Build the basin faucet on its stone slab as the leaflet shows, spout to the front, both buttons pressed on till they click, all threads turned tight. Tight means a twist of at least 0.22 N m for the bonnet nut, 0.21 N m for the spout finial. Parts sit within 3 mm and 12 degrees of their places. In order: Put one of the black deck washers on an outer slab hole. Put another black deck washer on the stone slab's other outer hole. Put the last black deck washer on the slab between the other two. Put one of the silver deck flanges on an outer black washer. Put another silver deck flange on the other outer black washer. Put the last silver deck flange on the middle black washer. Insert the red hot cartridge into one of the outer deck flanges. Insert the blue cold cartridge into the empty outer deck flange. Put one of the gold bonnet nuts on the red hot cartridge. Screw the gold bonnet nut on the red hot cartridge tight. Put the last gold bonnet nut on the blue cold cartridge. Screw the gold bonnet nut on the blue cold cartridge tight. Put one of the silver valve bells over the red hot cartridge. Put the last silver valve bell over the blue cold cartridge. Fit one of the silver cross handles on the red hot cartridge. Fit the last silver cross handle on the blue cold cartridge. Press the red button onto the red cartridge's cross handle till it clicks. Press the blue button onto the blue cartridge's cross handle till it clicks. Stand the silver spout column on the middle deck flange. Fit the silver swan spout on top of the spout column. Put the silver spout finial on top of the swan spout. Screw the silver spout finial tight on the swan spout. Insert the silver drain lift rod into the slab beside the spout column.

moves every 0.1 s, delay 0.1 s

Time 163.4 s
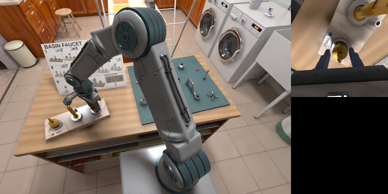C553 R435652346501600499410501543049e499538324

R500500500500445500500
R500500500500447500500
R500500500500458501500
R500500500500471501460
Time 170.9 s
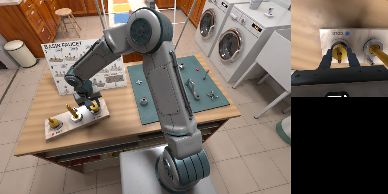C553 R435652346501600500415500448038e505542333

R501500500500546500500
R501500500500555500500
R501500500500556500500
R501500500500556500500
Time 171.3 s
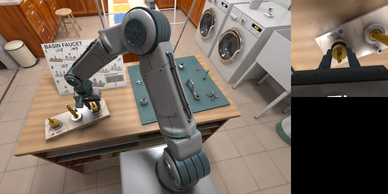C553 R435653346501600499400501507038e501539327

R501500500500556500500
R501500500500556500500
R501500500500557500500
R501500500500557500500
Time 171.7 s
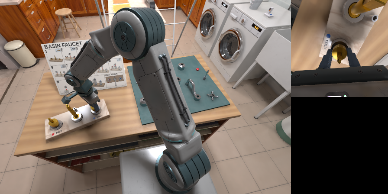C553 R434653346500600499429501571038e497537322

R501500500500556500500
R501500500500556499500
R501500500500556499500
R501500499500556500500
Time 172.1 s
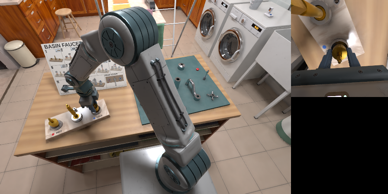C553 R434653346500600500504500600038e493535316

R501500499500556500500
R501500499499556500500e487499483
R501500499499556500500
R501500499499556500500
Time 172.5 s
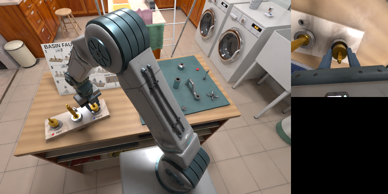C553 R434653346500600500576500565038e488534309

R501500499499555500500
R501500499499555500500
R501500499500556500500
R500500499500556500500
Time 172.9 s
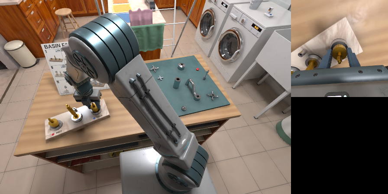C553 R435653346501600500599499489038e484535303

R500500499500556500500
R500500499500555500500
R500500499500555500500
R500500499500555500500
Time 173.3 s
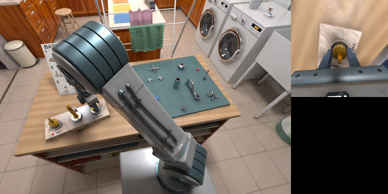C553 R435653346501600500560499420038e479536297

R500500499500553500500
R500500499500542500500
R500500499500529500511
R500500499500516500500
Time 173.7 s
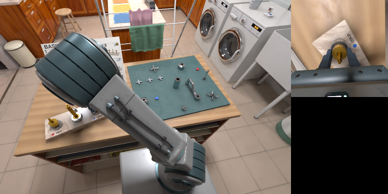C553 R435653346501600500490500401038e475537292

R500500500500504500500
R500500500500481500500
R500500500500460500500
R501500501500451500500
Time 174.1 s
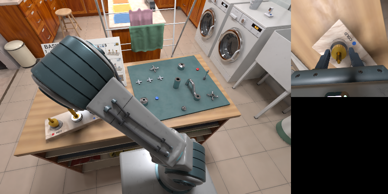C553 R434653345501600500487500401049e474537292

R500500501500449500500
R500499500500449500500
R500499500500449500500
R501500500500449500500
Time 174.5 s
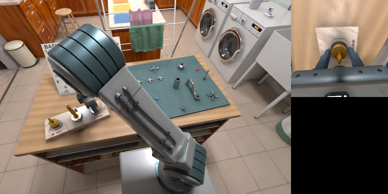C553 R434653346501600500557499418049e479536297

R500500500500449500500
R500500500500449500500
R500500500500449500500
R501500500500450500500
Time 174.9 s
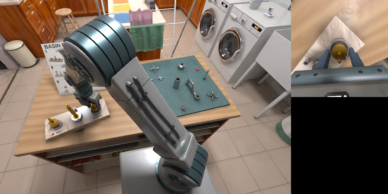C553 R434653346501600500598499480049e483535303

R501500500500450500500
R500500501500449500500
R500500501500449500500
R500500500500449500500
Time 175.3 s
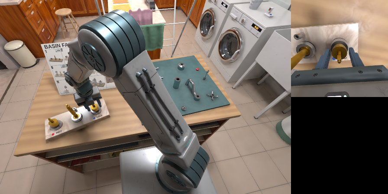C553 R435653346500600500585500552049e487535308

R500500499500449500500
R500500500500449500500
R501500500500451499500
R501499500500461500500
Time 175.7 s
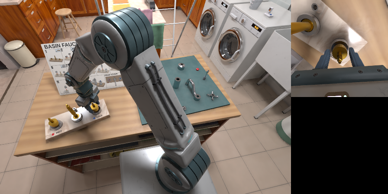C553 R434653346500600500526500597049e491535314

R500499500500472500460
R500500500500485500460
R500500500500494500460
R500500500500498500490
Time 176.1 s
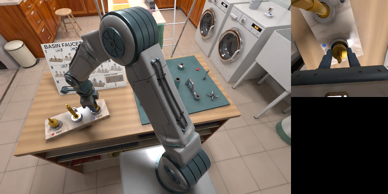C553 R435653346500600500483500598038e494536317

R500500500500500500490
R500500500500500500490
hold
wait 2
R500501499500521500500
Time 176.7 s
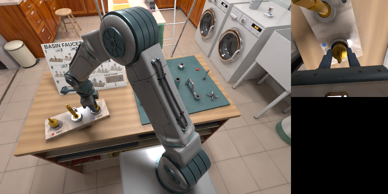C553 R435653346500600500481500598038e494536317

R500501499500541500500
R500501499500549500500
R500501500500550500500
R500501500500551500500
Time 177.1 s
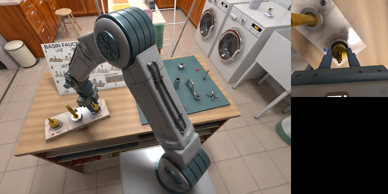C553 R435653346501600500527500596038e491535314

R500501500500550500500
R500501500500550500500
R500501500500550500500
R500501500500550500500
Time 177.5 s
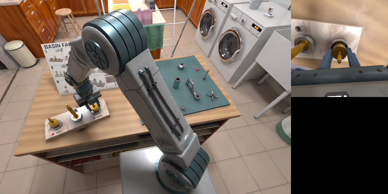C553 R435653346501600500585499552038e487535309

R500501500500549500500
R500501500500549500500
R500501500500550500500
R500501500500550500500
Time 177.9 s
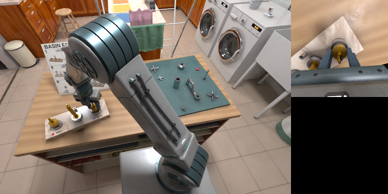C553 R434653346501600500598499482038e483535303

R500501500500548500500
R500501500500536500500
R501501500500524500500
R501501500500518500500
